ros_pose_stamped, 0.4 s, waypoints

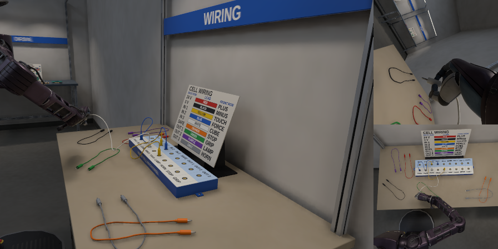R 394 -137 167, 46 57 -68, -5 78 62, 1, tips 13 29 90, 15 47 91, 5 38 53, -9 36 47, -18 35 43. Base. Camera 260 -1453 481, 44 86 -25, 90 -44 3
pose: {position: {x: 0.3936, y: -0.1370, z: 0.1673}, orientation: {x: 0.056, y: 0.915, z: 0.324, w: 0.233}}
gripper: {position: 0.0011}
thumb: {thumb_x: 0.0135, thumb_y: 0.0286, thumb_z: 0.0897}
index: {index_x: 0.0155, index_y: 0.0472, index_z: 0.0915}
middle: {middle_x: 0.0052, middle_y: 0.0375, middle_z: 0.0531}
ring: {ring_x: -0.0085, ring_y: 0.0363, ring_z: 0.0470}
little: {little_x: -0.0183, little_y: 0.0348, little_z: 0.0428}
base: {forward: 0.0000, left: 0.0000, turn_left: 0.000}

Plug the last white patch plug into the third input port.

pose: {position: {x: 0.3975, y: -0.1380, z: 0.1683}, orientation: {x: 0.019, y: 0.910, z: 0.328, w: 0.252}}
gripper: {position: 0.0000}
thumb: {thumb_x: 0.0155, thumb_y: 0.0366, thumb_z: 0.0857}
index: {index_x: 0.0175, index_y: 0.0382, index_z: 0.0866}
middle: {middle_x: 0.0052, middle_y: 0.0376, middle_z: 0.0526}
ring: {ring_x: -0.0090, ring_y: 0.0359, ring_z: 0.0465}
little: {little_x: -0.0183, little_y: 0.0358, little_z: 0.0419}
base: {forward: 0.0000, left: 0.0003, turn_left: 0.000}
